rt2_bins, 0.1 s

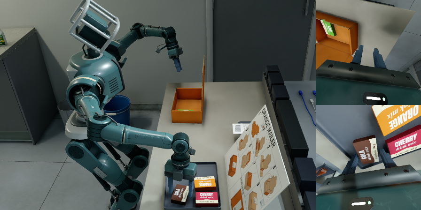R 481 -556 33, -4 -18 -98, 98 -20 0, 65. L 420 263 142, 25 -26 -93, 9 97 -24, 30. Base. Camera 596 -1465 1001, -15 83 -53, 99 13 -9

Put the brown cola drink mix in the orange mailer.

0 128 128 128 128 128 128 110 128 128 128 128 128 128 184 128 128 128
